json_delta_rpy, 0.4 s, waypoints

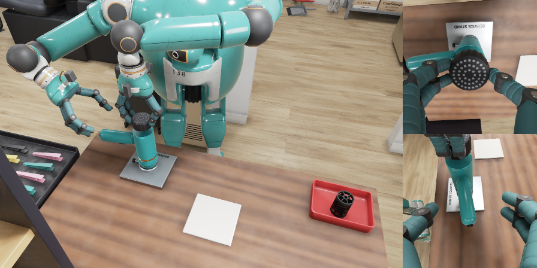R 409 -261 194, 24 72 -65, 95 -32 0, 85, tips 0 -52 145, 12 50 146, -12 51 146. L 431 -137 209, -1 0 -100, 40 92 0, 44, tips 0 31 145, 12 -31 146, -12 -30 146. Base. Camera 1079 7 763, -73 2 -69, 2 100 1

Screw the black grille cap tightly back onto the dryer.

{"right": {"position": {"x": 0.0, "y": 0.0, "z": 0.1}, "thumb": {"thumb_x": 0.0, "thumb_y": -0.3, "thumb_z": 0.0}, "index": {"index_x": 0.0, "index_y": 0.4, "index_z": 0.0}, "middle": {"middle_x": 0.0, "middle_y": 0.2, "middle_z": -0.1}}, "left": {"position": {"x": -0.1, "y": 0.1, "z": -9.7}, "grip": 0.23, "thumb": {"thumb_x": 0.0, "thumb_y": -23.6, "thumb_z": -7.8}, "index": {"index_x": 0.0, "index_y": 19.9, "index_z": -5.0}, "middle": {"middle_x": 0.0, "middle_y": 18.8, "middle_z": -4.9}}}
